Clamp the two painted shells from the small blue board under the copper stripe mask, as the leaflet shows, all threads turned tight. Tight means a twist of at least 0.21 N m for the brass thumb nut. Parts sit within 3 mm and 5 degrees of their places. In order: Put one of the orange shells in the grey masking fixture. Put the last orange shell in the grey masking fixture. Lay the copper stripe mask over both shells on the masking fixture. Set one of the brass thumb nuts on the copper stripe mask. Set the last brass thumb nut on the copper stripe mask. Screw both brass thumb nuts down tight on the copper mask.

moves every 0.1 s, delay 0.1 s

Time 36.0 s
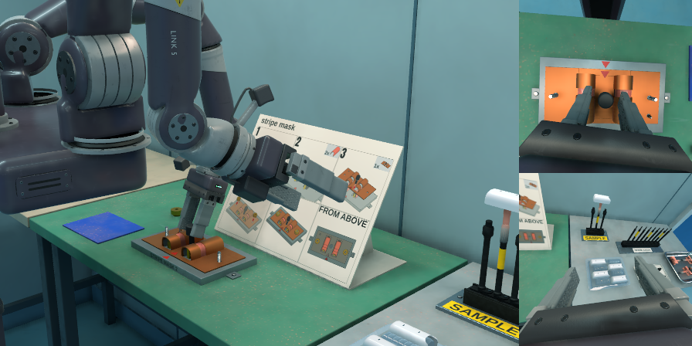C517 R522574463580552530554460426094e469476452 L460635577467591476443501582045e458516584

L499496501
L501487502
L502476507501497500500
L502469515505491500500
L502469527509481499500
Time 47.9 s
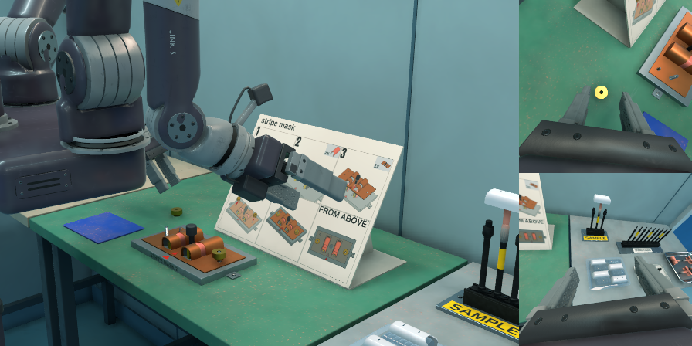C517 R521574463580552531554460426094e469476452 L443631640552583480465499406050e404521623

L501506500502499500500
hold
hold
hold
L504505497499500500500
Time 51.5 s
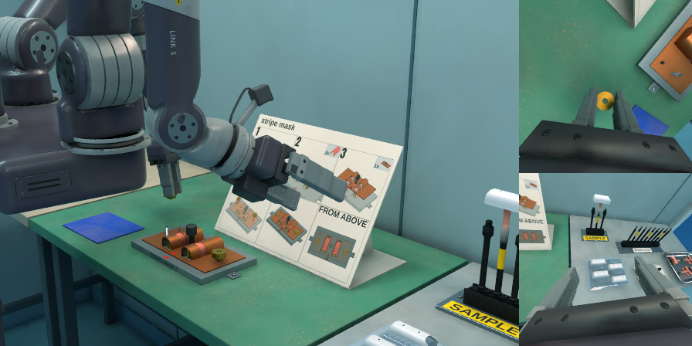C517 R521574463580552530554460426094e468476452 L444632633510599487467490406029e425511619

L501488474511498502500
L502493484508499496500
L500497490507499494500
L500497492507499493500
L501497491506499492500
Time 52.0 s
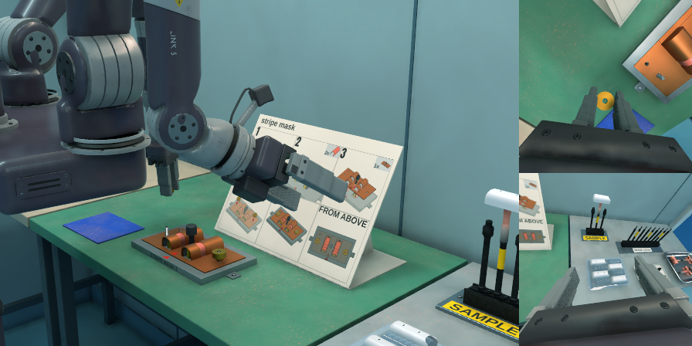C517 R521574463580552530554460426094e469476452 L444627622506600506470508405029e430502607

L501497490506499492500
L500497490507499494500
L500497490508499493500
L504499477512499484500
L508500461514499474500
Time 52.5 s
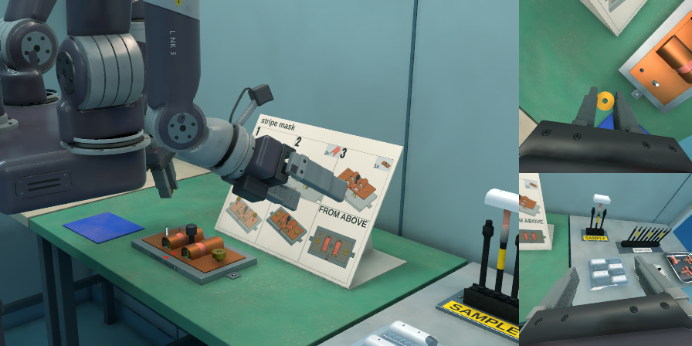C517 R521574463580552530554460426094e469476452 L445626617519596520474524407029e426502599

L506501457498501475500
L503505460478505482500
Re501500500 L501509470470507489500e471510525
L500510480472507492500
L498511489481505496500
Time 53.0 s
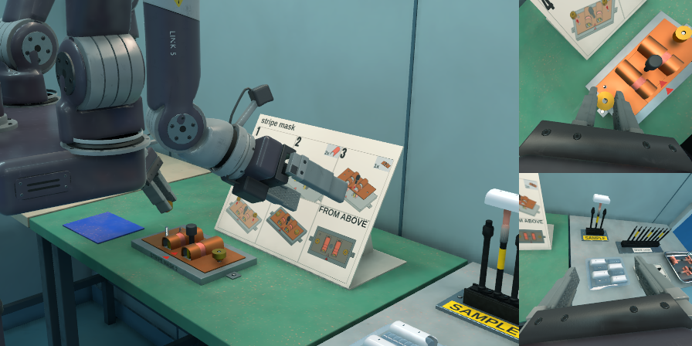C517 R521574463580552531554460426094e469476452 L447628598551586505481517403029e421510600

L498512495490503498500
L499509498
L499503500499500500500
L499500500
hold
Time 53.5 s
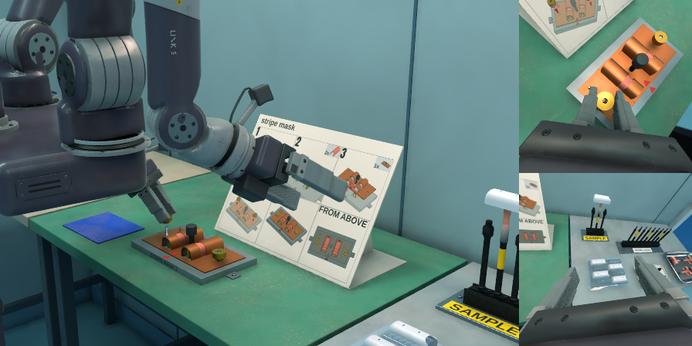C517 R521574463580552530554460426094e469476452 L447633594554583487476500403029e419516608

hold
L500505500
L501512499
L501515499
L500514500
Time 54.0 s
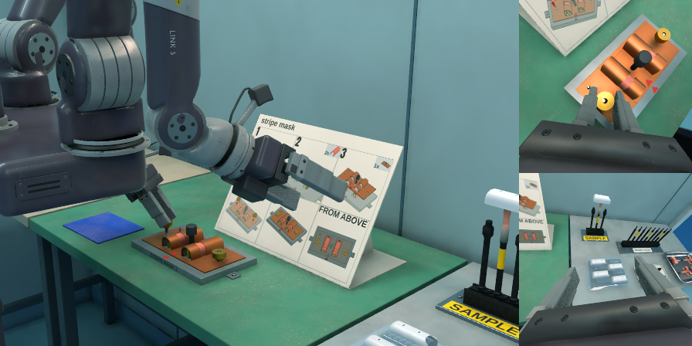C517 R521574463580552530554460426094e469476452 L448636594554583487476500403029e419519608

L499509499
hold
L499500499
hold
L499499500
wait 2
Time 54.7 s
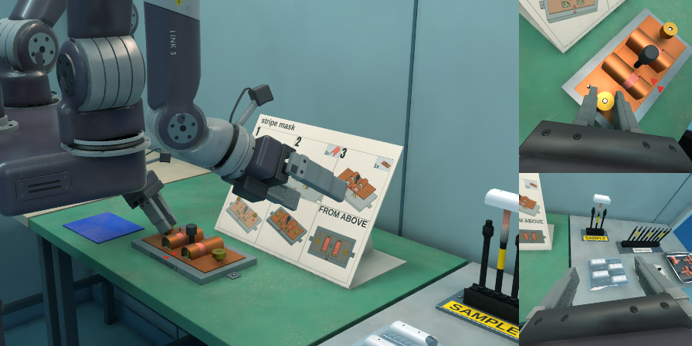C517 R521574463580552530554460426094e469476452 L448639594554583486476499403029e420523609

hold
R495502509496499501500 L499499500500500500510
R490506519491498502460 L499500500500499501500
R485510527481495505460 L499500500501496506500
R482512531471490507465 L499501500502492512500
R480512534463482508500e487484555 L499502500502488518500
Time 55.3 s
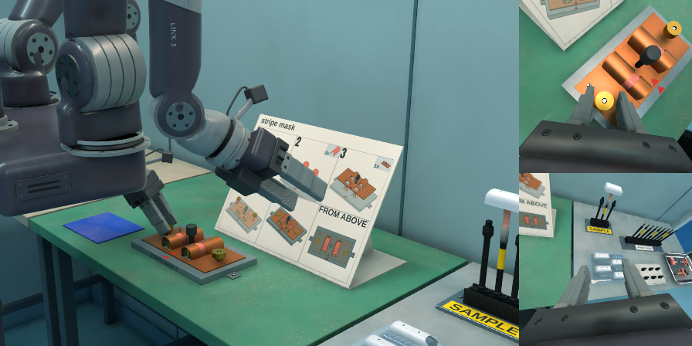C517 R518577472575562523560449439044e469474460 L447640594550586490481499402039e421522607

R479511534459475508500e490485551 L498502500502486522500
R480510534461467507500 L497501500501485525500
R481509534465461505500 L497501499500484525500
R483508533471457503500 L498501499499486521500
R484507533475455502500 L498500499498489516500
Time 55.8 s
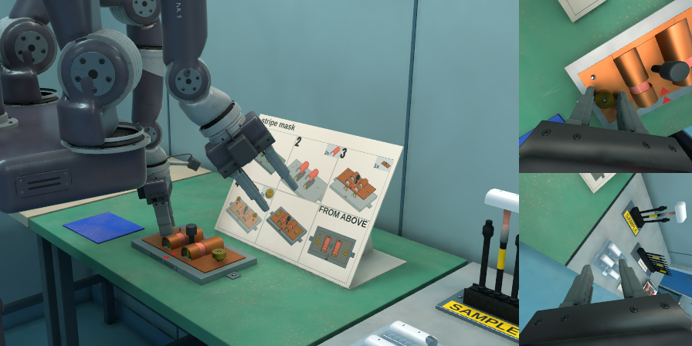C517 R508583491558581509579442521044e463468484 L446641595511599501507500400039e435514593

R485506531478454502500 L499500499498494509500
R486506530480454502500 Le511499504
R486506529481453502500 Le507499504
R486506528482452502500 Le505499503
R486507526482451503500 Le504499503
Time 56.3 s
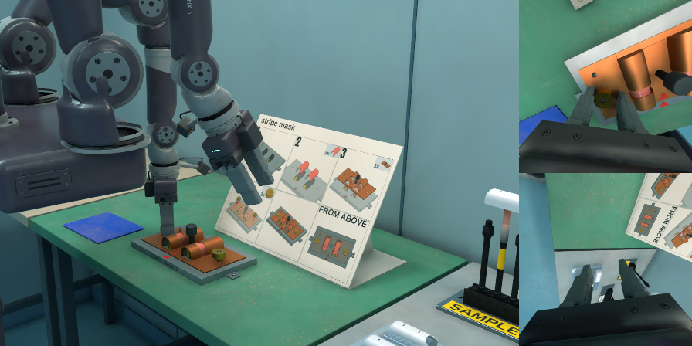C517 R501587508542589517530469590044e463468492 L446641594500600499515499401039e440514591

R487507525482451503500 Le504499503
R487507524483450503500 Le504499503
R487507524484450504500 Le504499502
R487507523485449504500 Le504499502
R488507522486448504500 Le504499502
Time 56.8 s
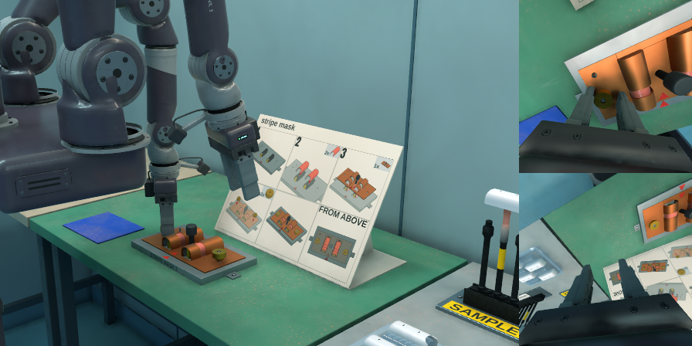C517 R494591522520597514444499583044e466469500 L446641594500600499515499401039e440514591

R488508522487448505500e510507526 Le504499502
R487509522488448506500e509510527 Le504499502
R486510521490447507500 Le504499502
R488509520491447508500 Le504499502
R489509519493448508500 Le504499502
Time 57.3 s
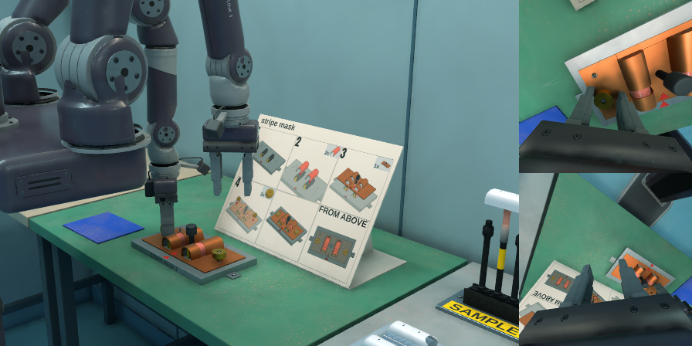C517 R488596534501600500400501499044e470473513 L446641595500600499515499401039e440514591

R489510519494448509500 Le504500502
R490512519496447510500 Le504500503
R490513519497446510500 Le504500503
R491514519500447508500 Le504500503
R491516520503447507500 Le504500503
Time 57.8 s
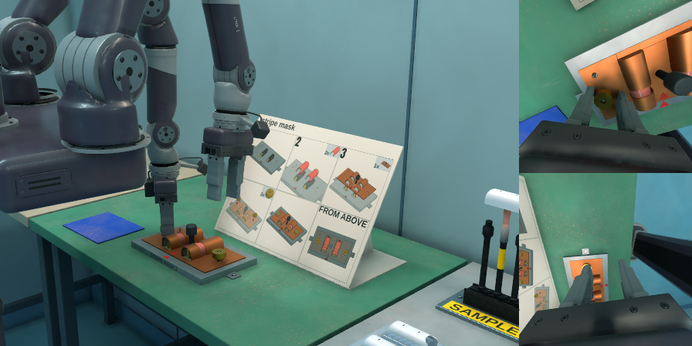C517 R482603545491599485447483417044e472482527 L446641595500600499515499401039e440514591

R492519520507447505500 Le504500503
R493523521509447503500e497509507 Le504500503
R493528520510449501500e494522515
R493534519510451500500e497525518 Le501500500
R495539516510461500500
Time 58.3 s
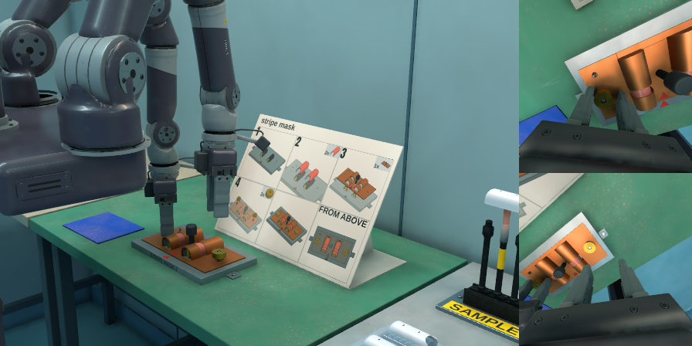C517 R479616556498600491540493408044e469492537 L446641595500600499515499401039e440514592

R496541511508474500500
R498533505505487500500
R499523500502495500500
R500511499
R500503499
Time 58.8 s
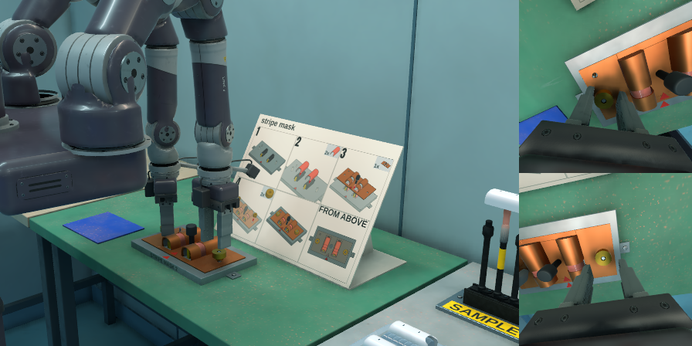C517 R477633560500600499569499427044e470507545 L446641595500600499515499401039e440514591

L499499499
hold
hold
hold
R499499498
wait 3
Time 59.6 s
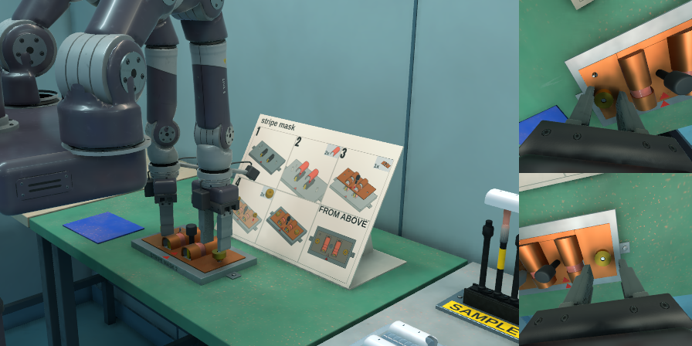C517 R477633560500600499568500427044e470508545 L446641595500600499515499401039e440514591

R502501503 L499499500e501500501
R504505507501500500500 L498499501501500500500e501499503
R503511506 L498499501e502500503
R502515503
R501513500
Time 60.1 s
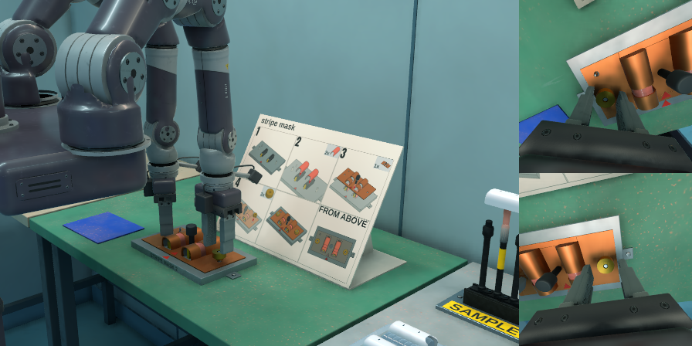C517 R479637562500600500568500427044e471511546 L445641595500600500515500401039e441514592

R500509499500501500478 L499499499500501500484
R499505499500507500500 L499499499500507500500
R499502499500516500500 L500499499500516500500e503500503
R499501499500534499500 L500499499500534500500
R499501499500551499500 L500499499501550500493
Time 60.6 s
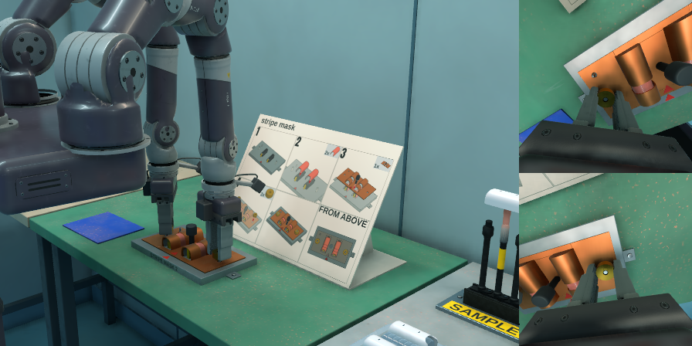C517 R479640562500600500555500416029e472515547 L445641595500600500497500400027e441514593

R499501499500559499500 L500499499501559500500
R499501500500558499490 L500499499501558500500
R499499499500485500500e499500499 L499499499500484500500e500500500
hold
hold
